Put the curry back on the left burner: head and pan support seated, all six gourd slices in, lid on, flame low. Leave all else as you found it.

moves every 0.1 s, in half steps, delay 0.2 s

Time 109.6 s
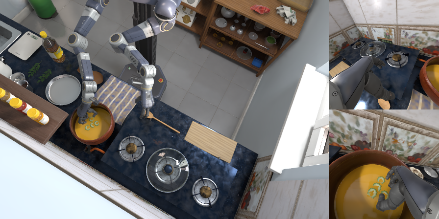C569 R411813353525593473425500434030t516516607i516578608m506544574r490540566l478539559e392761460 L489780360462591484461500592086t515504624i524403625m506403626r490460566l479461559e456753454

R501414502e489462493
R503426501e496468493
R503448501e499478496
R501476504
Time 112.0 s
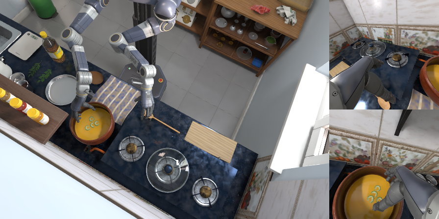C569 R411792353525593473425500434096t517488623i521605624m504601626r486598623l471592608e389752459 L489780360462591484461500592096t515512623i521394624m504394626r487393622l472396602e456753454

Rt499502501i500499501m500500499r501504499l501503499 Li500503501r500501500
R495500504499506496500t500514501i500487501m500490500r500493499l501483506 L493502498501496502500t500492501i500513501m500509499r500509500l501506503
R487502506498516492500t500517501i500484501m500487500r500490499l500494503 L479508492502488506500t500489501i500515501m500511499r500512500l501508504
R480504511497524490500t500513500i500488500m500487500r500490499l501495502 L466512486505482509500t500486501i500512500m500511500r500511500
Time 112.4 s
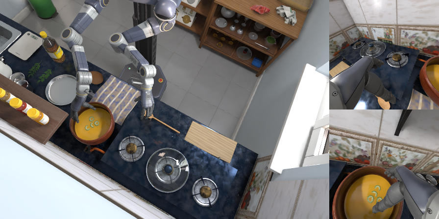C569 R411792353525593472424501435094t515492624i521601626m504602625r488602622l472596606e388752459 L489780359462591483459500591096t515510624i521400626m504397625r488396622l472397603e456753454

R478504511496530489500t500512500i500489500m500488500r500489500l501492501 L460516481506480511500t500488500i500511500m500513500r500511500l500505503
R477506512498532486500t500513500i500488500m500488500r500488500l500484501 L458516480506478513500t500488500i500512500m500512500r500511500l500506503
R476506510498532486500t500513500i500489500m500488500r500488500 L456518481506476513500t500488500i500511500m500512500r500511500l500509503
R476504510498532486500t500501500i500501500m500500501l500499500 L456516481506476511500t500489500i500505500m500512500r500511500l500512502
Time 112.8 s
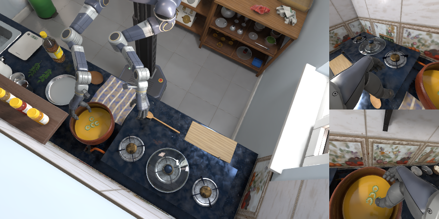C569 R405794355527589464411508455053t515513624i521581625m504583625r488585622l472579609e388754460 L479784355457588481445491583059t515491624i521419626m504415625r488414622l472408608e455752456

R478504511496530487500t501512499i500494500m500497500r500493500l500499500e500502500 L456516481506478511500t500492500i500505500m500505500r500505500l500513500
R478506511496530489500t500501500i500495500m500495500r500497500 L458516482506478513500t500498500m500505500r500505500
R477506512498530488500t500502500m500494500r500496500 L458518482506476513500t500498500m500502500r500504500
R478504511498532486500t500502500i500497500m500499500 L458518480506476513500t501496500i500503500l500501500
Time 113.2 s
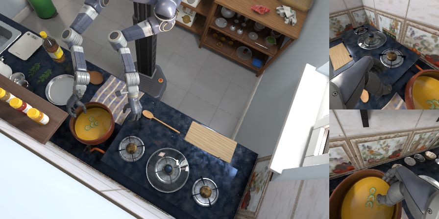C569 R400795357526586455404517477040t515520624i521575626m504577625r488577622l472577609e387755461 L469788350453585477432482572043t515483625i521425626m504424625r488423622l473422609e455751457

R478504509498532486500t501519496i500490498m500496499 L458516480504476513500t501485497i500508498m500504499e505492482
R478506509498532486500t500499500i500501500m500498500 L458516480504476513500t500499500i500499500m500501500
R478506511496530487500i500503500m500499500 L458518482506476513500i500497500m500499500
R478504511496530489500i500505501 L458518482506478513500
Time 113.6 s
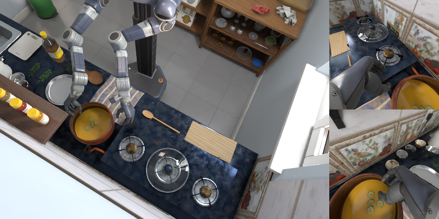C569 R394796358523582447404527500031t516526623i521571625m504574625r488575622l472577609e388757460 L459792345450582472423472557033t515476624i521428625m504427625r488425622l473423609e455750454

R477504512498532488500 L456516481506478513500t500503500
R478504509498532486500e506492494 L458516482506476511500
R480504509496530487500 L461516483506478511500
R482502510496526489500 L466512486506482511500
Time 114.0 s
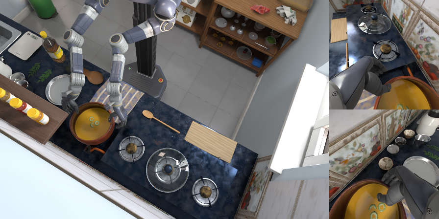C569 R389798359518578440410537522040t515520624i521574626m504574625r488575622l472577609e389757460 L449796340448579467417463542040t515480624i521426625m504425625r488425622l473423609e458750449

R486502509499522492500 L475508489503486510500
R492502507500514494500 L487504494502492506500
L496500499501496502500
hold
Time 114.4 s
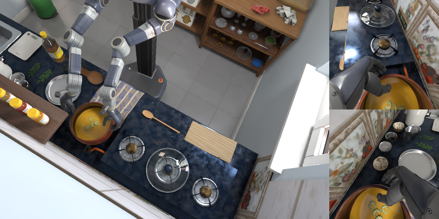C569 R386798360514577437416543533040t515519624i521574626m504574625r488575622l472577609e389757460 L444798337447577464416458534040t515481624i521426625m504425625r488425622l473423609e461749444

L501498504
hold
hold
R503514501t500501500i500499500r500497500l500497500 L503516501t500497500i500503500m500503500r500503500l500503500
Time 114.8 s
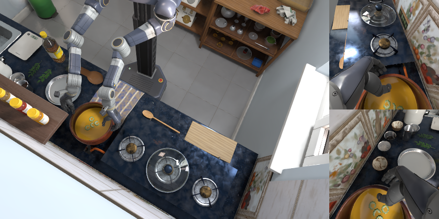C569 R385798360514577437416543533040t515519624i521574626m504575625r488575622l472577609e389757460 L444798337447577464416458533040t515481624i521426625m504425625r488425622l473423609e461749444

R503532501t500509499i500495499m500498500 L505534503t501490499i500504500m500502500
R503540501t500503500i500497500m500497500 L505540503t500498500i500502500m500502500
R503538501t500509498i500494499m500497499 L503540501t501490498i500505499m500503499
R503536503t500498501i500501500m500499500 L501536502t499503500i500499500m500501500
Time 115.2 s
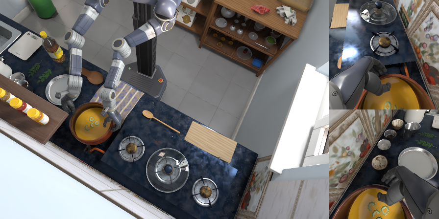C569 R386805360514577438416543533032t515525624i521570625m504572625r488572622l472574609e390759460 L444805337447577464416458533032t515475624i521429625m504428625r488428622l472426609e462752443

R503528503 L503530503t499504501i500499501e508508493
R503516503 L503514503i500498501
Rt500498500
hold
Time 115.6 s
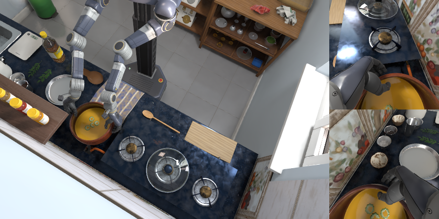C569 R386811360514577437416543533033t515523625i521571625m504572625r488572622l472574609e392762461 L444811337447577464416458533034t515477624i521429626m504429625r488428622l472426609e463755443

hold
hold
hold
Rt500505500i500496500m500495500r500495500l500494500 Lt500494500i500506500m500504501r500506500l500505500
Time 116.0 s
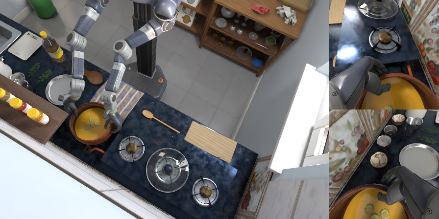C569 R386811360514577438416543533034t515522624i521571625m504572625r488572622l472574609e392762461 L444811337447577464416458533035t515478625i521429626m504429625r488428622l472426609e463755443

hold
Rt500505500i500496500m500495500r500495500l500495500 Lt500494500i500506500m500505500r500506500l500505500
Rt500504500i500496500m500495500r500495500l501495500 Lt500495500i500506500m500506500r500501499l500505500
Rt500504500i500496500m500495500r500495500l501495500 L501500504t500495500i500506500m500506500r500501499l500505500
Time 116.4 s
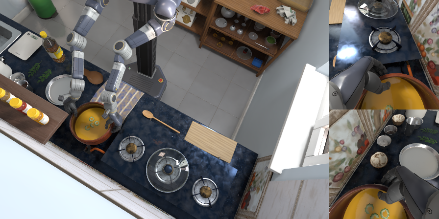C569 R386811360514577438416543533024t515527624i521567625m504566625r488566622l472568609e392762461 L444811337447577464416458533022t515472625i521435626m504433626r488433622l472432609e463755443

Rt500504500i500496500m500495500r500495500l500495500 Lt500495500i500506500m500506500l500505500
Rt500504500i500496500m500495500r500495500l500496500 Lt500495500i500506500m500501500l500505500
Rt500499500i500496500m500495500r499500500l500496500 Lt500495500i500506500m500500499l500505500
Ri500496500m500500499r500500499l500495500 Lt500500499i500507500l500505500
